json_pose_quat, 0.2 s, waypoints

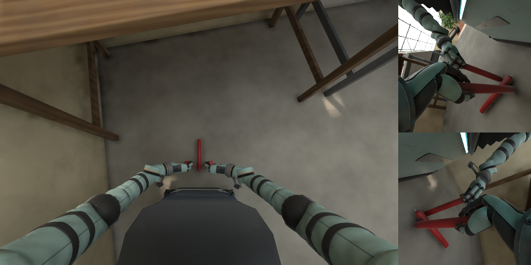R 353 -55 166, 35 30 -89, -1 95 31, 15, tips 12 25 104, 18 51 105, 3 54 105. L 357 61 163, 34 -29 -89, 3 95 -30, 17, tips 13 -23 104, 18 -53 106, 3 -52 105. Base. Head 0 46. Camera 323 0 1016, 23 0 -97, 0 -100 0
{"right": {"position": [0.353, -0.055, 0.166], "rotation": [0.177, 0.023, 0.971, 0.156], "gripper": 0.015, "thumb": [0.012, 0.025, 0.104], "index": [0.018, 0.051, 0.105], "middle": [0.003, 0.054, 0.105]}, "left": {"position": [0.357, 0.061, 0.163], "rotation": [0.175, -0.012, 0.973, -0.150], "gripper": 0.017, "thumb": [0.013, -0.023, 0.104], "index": [0.018, -0.053, 0.106], "middle": [0.003, -0.052, 0.105]}, "base": [0.000, 0.000, 0.000], "head": [0.001, 0.799]}

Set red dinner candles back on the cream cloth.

{"right": {"position": [0.353, -0.051, 0.166], "rotation": [0.177, 0.023, 0.971, 0.157], "gripper": 0.001, "thumb": [0.015, 0.042, 0.098], "index": [0.017, 0.043, 0.102], "middle": [0.004, 0.047, 0.102]}, "left": {"position": [0.357, 0.057, 0.163], "rotation": [0.175, -0.012, 0.973, -0.153], "gripper": 0.002, "thumb": [0.015, -0.037, 0.100], "index": [0.017, -0.043, 0.102], "middle": [0.004, -0.048, 0.104]}, "head": [-0.007, 0.796]}
